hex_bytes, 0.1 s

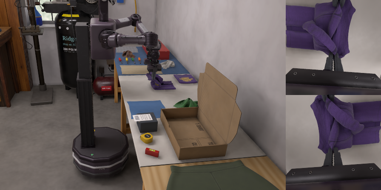R 119 795 1982, -1 99 10, 98 -1 18, 3. L 96 795 2116, 2 99 -10, -99 1 -17, 3. Base. Camera 902, 2 43 90, 100 -4 0

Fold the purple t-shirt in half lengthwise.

80272B808800800800FC67FD8D1808800800800FC3800800800
